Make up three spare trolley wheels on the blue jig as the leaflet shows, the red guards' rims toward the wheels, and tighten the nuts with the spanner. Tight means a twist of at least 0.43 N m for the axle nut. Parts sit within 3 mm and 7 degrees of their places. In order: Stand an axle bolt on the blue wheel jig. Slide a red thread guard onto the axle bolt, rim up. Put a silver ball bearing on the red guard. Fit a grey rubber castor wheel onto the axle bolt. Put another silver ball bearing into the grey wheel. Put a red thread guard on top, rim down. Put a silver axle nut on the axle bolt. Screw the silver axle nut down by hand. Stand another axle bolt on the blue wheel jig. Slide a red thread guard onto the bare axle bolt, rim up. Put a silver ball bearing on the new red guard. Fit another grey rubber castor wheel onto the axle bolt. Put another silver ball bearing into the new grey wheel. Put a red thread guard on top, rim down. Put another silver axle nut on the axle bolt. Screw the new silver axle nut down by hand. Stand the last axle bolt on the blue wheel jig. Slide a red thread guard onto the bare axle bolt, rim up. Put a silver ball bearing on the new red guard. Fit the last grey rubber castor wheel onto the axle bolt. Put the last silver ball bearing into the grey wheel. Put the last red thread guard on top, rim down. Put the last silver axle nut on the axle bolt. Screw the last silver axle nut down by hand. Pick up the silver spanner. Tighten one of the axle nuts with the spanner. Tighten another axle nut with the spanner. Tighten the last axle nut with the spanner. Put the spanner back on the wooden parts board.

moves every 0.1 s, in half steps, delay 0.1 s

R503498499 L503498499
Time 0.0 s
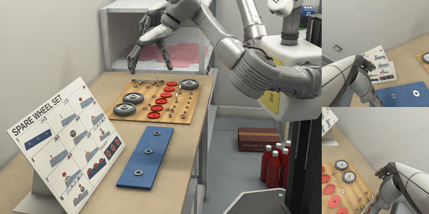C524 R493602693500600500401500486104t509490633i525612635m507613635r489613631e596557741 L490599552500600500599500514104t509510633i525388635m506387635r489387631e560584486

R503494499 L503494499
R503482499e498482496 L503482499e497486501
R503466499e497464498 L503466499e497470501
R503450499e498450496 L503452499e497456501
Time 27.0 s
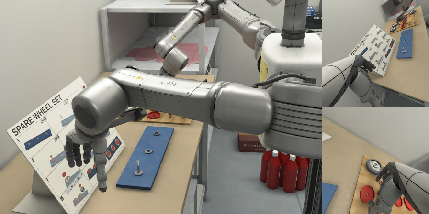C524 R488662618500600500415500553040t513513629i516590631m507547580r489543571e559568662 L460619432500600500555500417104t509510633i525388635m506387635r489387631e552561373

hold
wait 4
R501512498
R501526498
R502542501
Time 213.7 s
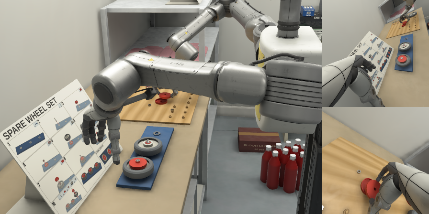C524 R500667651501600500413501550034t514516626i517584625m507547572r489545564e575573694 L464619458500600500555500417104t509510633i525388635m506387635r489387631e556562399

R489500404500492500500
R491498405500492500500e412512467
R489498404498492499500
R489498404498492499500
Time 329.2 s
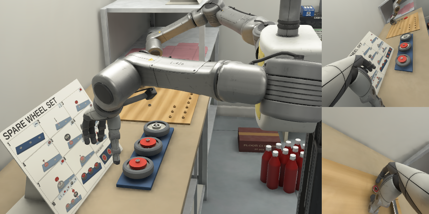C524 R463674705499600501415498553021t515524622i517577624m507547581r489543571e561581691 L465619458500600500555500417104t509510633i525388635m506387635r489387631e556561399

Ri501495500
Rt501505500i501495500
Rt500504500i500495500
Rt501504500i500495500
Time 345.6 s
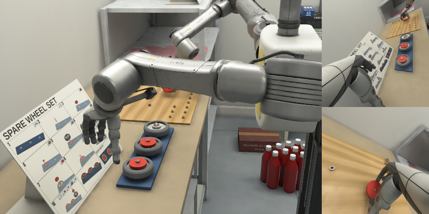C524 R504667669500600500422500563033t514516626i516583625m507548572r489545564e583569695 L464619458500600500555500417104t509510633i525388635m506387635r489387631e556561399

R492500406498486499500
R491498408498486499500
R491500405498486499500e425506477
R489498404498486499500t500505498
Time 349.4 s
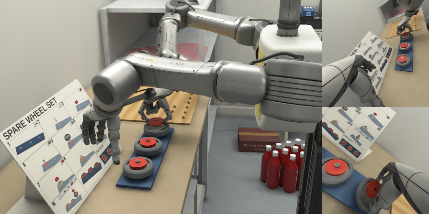C524 R491661575503600498402503520033t514517625i516584625m507548572r489545564e517575650 L464620458500600500555500417104t509510633i525388635m506387635r489387631e556561399

R503514502
R503508502
hold
hold
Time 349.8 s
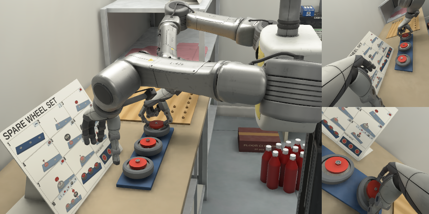C524 R491663575503600498402503520033t514517625i516584625m507548572r489545564e516576650 L464620458500600500555500417104t509510633i525388635m506387635r489387631e556561399

R502498501500502500500t500503500
Rt500501500i500499500
R502498501500502500500t500500501i500500501
Rt500499501i500501501
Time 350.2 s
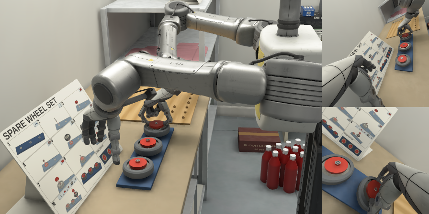C524 R491663575503600498402503521034t514516625i516585625m507548572r489545564e516576650 L464620457500600500555500417104t509510633i525388635m506387635r489387631e556561399

R502496501t500499501i500501501
R502492501t500499501i500501501
R502480504t499498503i500502503
R501468510t499498502i500503503m500499504r500499503
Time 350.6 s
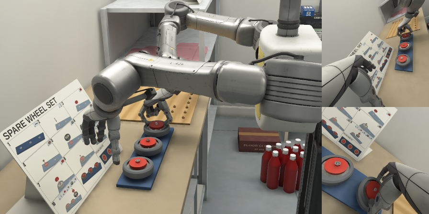C524 R491661575503600498402503521037t513514627i516587628m507548572r489545564e516575650 L464620457500600500555500417104t509510633i525388635m506387635r489387631e556561399

R498460537499498502500m500499506r500499505
R494460567m500500506r500499505
R492470594499496502500m500500504r500500504
R490482607501496503500
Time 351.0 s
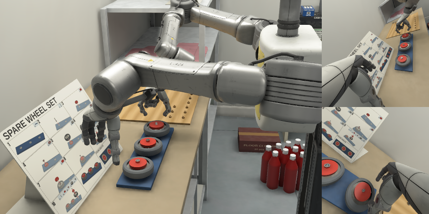C524 R490654586502600498402502520039t513513629i516589629m507547578r490543570e526569662 L464620457500600501555500417104t509510633i525388635m506387635r489387631e556561399

R490492611502496504500m500500502
R488496610502496504500
R487500612502496504500
R487500612502496504500e592492564
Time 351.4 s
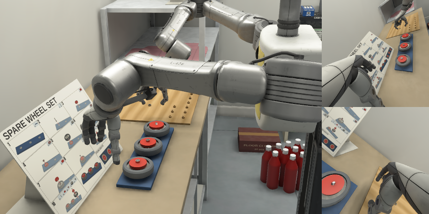C524 R487653609500600500401500516039t513513629i516589629m507547580r489544571e545568679 L464620457500600501555500417104t509510633i525388635m506387635r489387631e556561399

R489502613501496503500e590494553
R489504613500496504500e588500547
R488512610500496504500e577504538
R489522606502496504500
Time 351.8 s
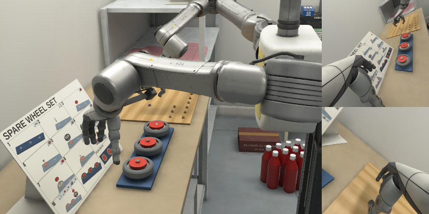C524 R485654632497600500401497513039t513513629i516589629m507547580r489544571e563567689 L465619458500600500555500417104t509510633i525388635m506387635r489387631e556561399

R490534588
R494540567
R498534537
R500524514
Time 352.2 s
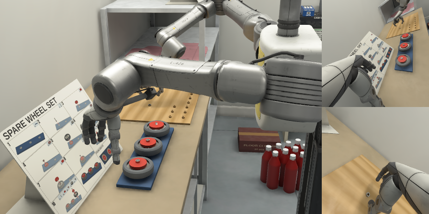C524 R483662646497600501401497512039t513513629i516589629m507547580r489544571e569570692 L464619458500600500555500417104t509510633i525388635m506387635r489387631e556561399

R502514501
hold
R502500501
R502500501
hold
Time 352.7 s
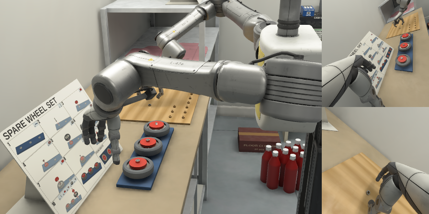C524 R483664646497600501401497512039t513513629i516589629m507547580r489544571e568571692 L464619458500600500555500417104t509510633i525388635m506387635r489387631e556561399

hold
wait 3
R501498498
hold
hold
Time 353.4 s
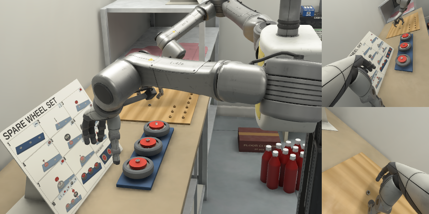C524 R483664646497600501401496512039t513513629i516589629m507547580r489544571e568571692 L464619458500600500555500417104t509510633i525388635m506387635r489387631e556561399

hold
R502508501500506500500t501503497i500496497
R502518501500512500500t501506494i500493494
R503532499499514502500t502509494i501491495
R501540498499514502500t502509497i501491498
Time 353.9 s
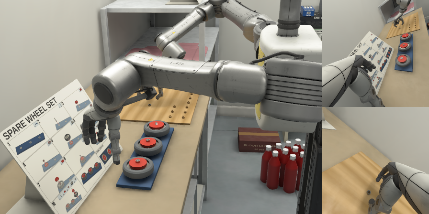C524 R483666646497600501402497518031t514518624i516583625m507547580r489544571e566574691 L464619458500600500555500417104t509510633i525388635m506387635r489387631e556561399

R501538498500510500500t501507499
R503526499i501495500
R503514499t501503500i501495500
Rt500504500
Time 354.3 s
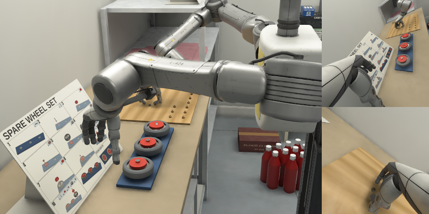C524 R483673646497600501403497523019t516526622i518574624m507547580r489544571e563578691 L464620458500600500555500417104t509510633i525388635m506387635r489387631e556561399

R502500501t501504500
Rt500501500i500497499
Rt500503499i500495498m500500497r500500498
Rt500501500i499500500m499500500r500500501
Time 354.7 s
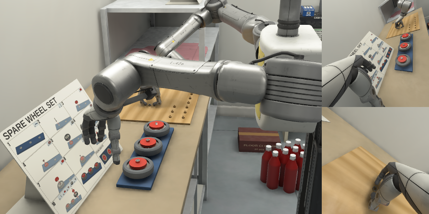C524 R483674646497600501403496523013t516529622i518570623m507547580r489544571e563578691 L464619458500600500555500417104t509510633i525388635m506387635r489387631e556561399

Rt500501500i500500501m500500501r500500501
Rt500504501i500497501
Rt501504500
Rt501505500i501495500
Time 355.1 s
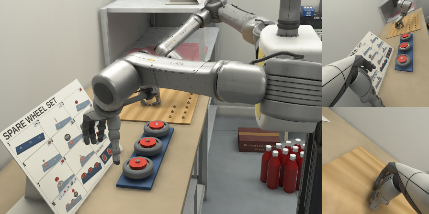C524 R483674646497600501403496523007t517533622i518566624m507547580r489544571e563578691 L464619458500600500555500417104t509510633i525388635m506387635r489387631e556561399

Rt501505500i501495500
Rt501505500i501495500
Rt501505500i500495500
Rt500502499i500497498
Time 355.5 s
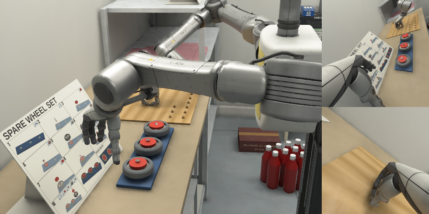C524 R483674646497600501403496523001t517538623i519562625m507547580r489544571e563578691 L464619458500600500555500417104t509510633i525388635m506387635r489387631e556561399

Rt500505498i500495497m500500498r500500498
Rt500504498i501495497m500500496r500500497
Rt500506498i501495498r500500497
Rm500500497r500500497
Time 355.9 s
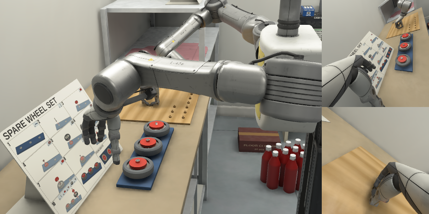C524 R483674646497600501403496523000t518538622i519561623m507547577r489544569e563578691 L464619458500600500555500417104t509510633i525388635m506387635r489387631e556561399

Rt500505499m500500497
Rt500505499r500501498
hold
hold
R502490501
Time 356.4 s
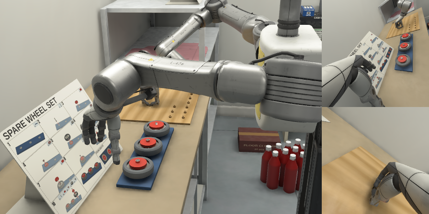C524 R483674646497600501403496523000t518538622i519562624m507547574r489545566e563578691 L464619458500600500555500417104t509510633i525388635m506387635r489387631e556561399

R502480497
R504474482500498500500e493484493
R507476462497496501500t500506498i501494498m500500499r500500499
R510484438496488500500t500507497i501493497m500500498r500500498
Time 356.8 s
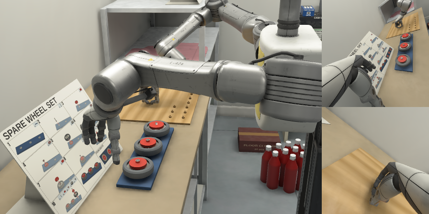C524 R483670643497600501403496522000t518538622i519561624m507547574r489545566e563575690 L465619458500600500555500417104t509510633i525388635m506387635r489387631e556561399

R511492425493480500500t500508497i501492496m500501498r500501498
R513496419491476499500t500509497i501491496m500501498r500501498
R514498417491476499500t501510496m500501498r500501498
R514496417491476499500t501511496i502490495m500500497r499501498
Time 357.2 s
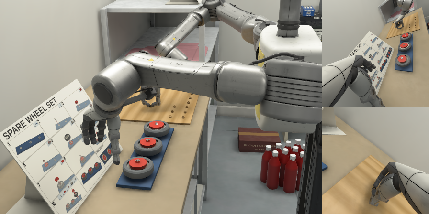C524 R485669628497600496400497509000t518538622i519561624m507548571r489546563e558576688 L464619458500600500555500417104t509510633i525388635m506387635r489387631e556561399

R514492417490474501500t501511496r499501498e465502481
R513484419490474501500t500510496
R512478423490476501500t501510496m500500499r500500499
R511470425489476498500t501510496
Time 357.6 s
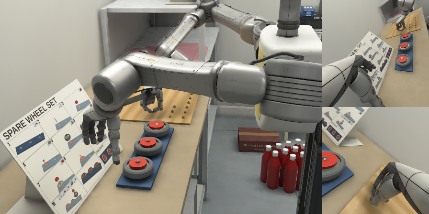C524 R487667611498599489400497492000t518539622i519561624m507548569r488547561e551576685 L464619458500600500555500417104t509510633i525388635m506387635r489387631e556561399

R513464426489476498500t501510496
R513460426490476501500t501510496
R513464426490476501500t501510496
R511472425491476499500t500510496
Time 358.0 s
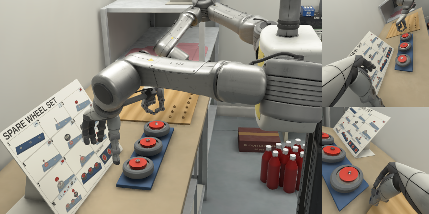C524 R489660595500599483403496475000t518539622i519561624m507548568r489547561e546573681 L464620458500600500555500417104t509510633i525388635m506387635r489387631e556561399

R510482426491476499500t500510496e461492469
R510490434491478499500t500510496e462498470
R509496447493484500500t500510496e467504473
R508500465494490501500t500510496
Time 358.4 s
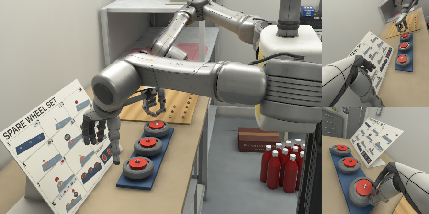C524 R491656580504598478408495460000t518539622i519561624m507548568r489547561e538572675 L464620457500600500555500417104t509510633i525388635m506387635r489387631e556561399

R504500482496494500500t500510496
R504500493t500510496
R502500497t500510496
Rt500510496
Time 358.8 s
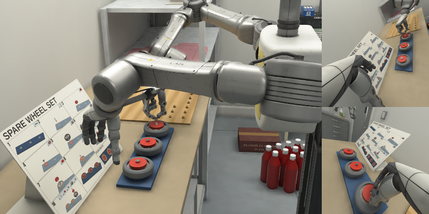C524 R491657576505597476410495457000t518539622i519561624m507548568r489547561e537573674 L464620458500600500555500417104t509510633i525388635m506387635r489387631e556561399

Rt500510496
Rt500510496i502489494
R503498502t500510496
Rt500510496
Rt500510496
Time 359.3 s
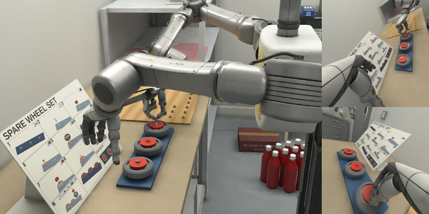C524 R491657576505597476410494457000t518539622i519561624m507548568r489547561e537573674 L464620458500600500555500417104t509510633i525388635m506387635r489387631e556561399

R502500501t500510496
R502506501t500510496
R503512502499498502500t500510496
R503514502t500510496
R503512502t500510496
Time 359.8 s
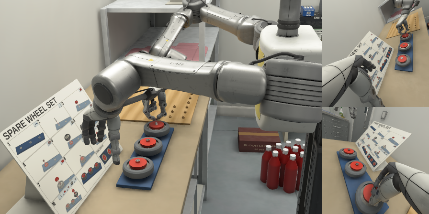C524 R491658576505597476410494456000t518539622i519561624m507548568r489547561e536575674 L464620457500600500555500417104t509510633i525388635m506387635r489387631e556561399

Rt500510496
R503502499t500510496
Rt500510496
Rt500510496
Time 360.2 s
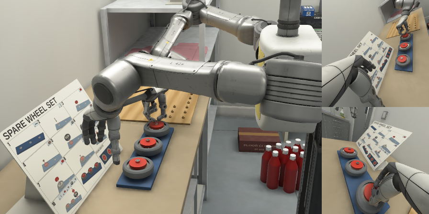C524 R491659575505597476410494456000t518539622i519561624m507548568r489547561e536576674 L464620457500600500555500417104t509510633i525388635m506387635r489387631e556561399

R503502502503500499500t500510497
R503502502507502500500t500509497i502490495
R503500499512502503500t500509497
R504500498517502503500t500509497
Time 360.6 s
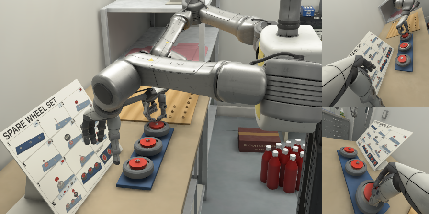C524 R491659576505598479410495457000t518538622i519561624m507548568r489547561e535575672 L464620458500600500555500417104t509510633i525388635m506387635r489387631e556561399

R504500498518502504500t500509497i501491495
R504500498518502504500t500509497
R505500496518502504500t500509497i501491496
R504500498517504503500t500509497
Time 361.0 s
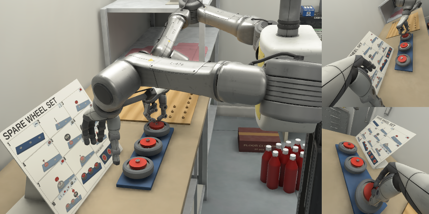C524 R491659575502600491410498457000t518538622i519561624m507548568r489547561e530573668 L464620457500600500555500417104t509510633i525388635m506387635r489387631e556561399

R504500498517510503500t500509497
R504500500511546502500t500509497
R506500499504586500500t500509497i502492496e443522429
R503500499502612501500t500509497
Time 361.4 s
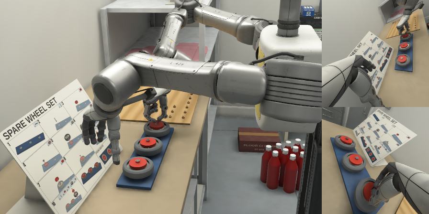C524 R492659575500600499403500478000t518538623i519561624m507548568r489547561e523574659 L464620458500600500555500417104t509510633i525388635m506387635r489387631e556561399

R503502499502616501500t500509497
R503502499503616499500t500509497
R506502499503616499500t500509497e447512392
R506502499503616499500t500509497e458466385
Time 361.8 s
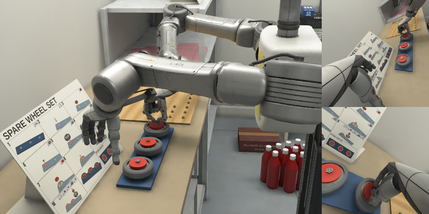C524 R492659575500600499417501555000t518538623i520561624m507548568r489547561e511579640 L464620457500600500555500417104t509510633i525388635m506387635r489387631e556561399

R503502499503616499500t500509497e472436382
R501502498503618499500t500509497e482452407
R500500500501618498500t500508497e489474430
R501500503501616498500t500509497
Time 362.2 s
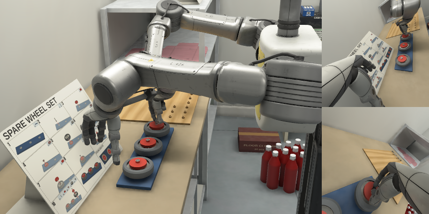C524 R492659575499600500483500599000t518538623i520561624m507548568r489547561e507570622 L465620457500600500555500417104t509510633i525388635m506387635r489387631e556561399

R499500502500616500500t500509497e493530493
R502502501500616500500t500509497
R502502501498616499500t500509497
R502502501498616499500t500508497
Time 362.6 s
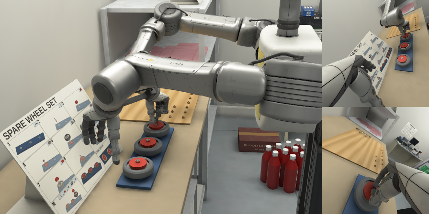C524 R492659575499600501560500580000t518539623i520561624m507548568r489547561e506577624 L464619458500600500555500417104t509510633i525388635m506387635r489387631e556561399

R501502503498616499500t500508497
R501502503497616501500t500508497e517528567
R501502503497616501500t500508497e524530579
R501502503497618501500t500508497
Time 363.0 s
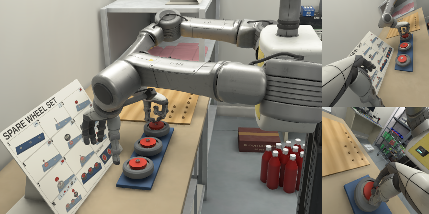C524 R491659575499600501599501511000t518539623i520561624m507548568r489547561e509583637 L464620458500600500555500417104t509510633i525388635m506387635r489387631e556561399

R501502503497618501500t500509497
R501500503497618501500t500509497
R502500504496616500500t500509497
R502502504496616500500t500509497
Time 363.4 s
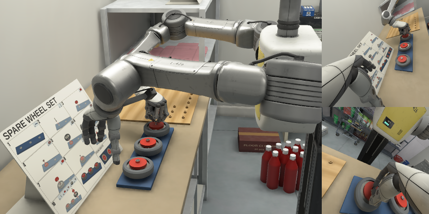C524 R491660575499600502576502435000t518539623i520561624m507548568r489547561e519584655 L464619458500600500555500417104t509510633i525388635m506387635r489387631e556561399

R502502504497618501500t500509497
R502502504496618502500t500509497
R502500504496608502500t500509497
R503500502494570501500
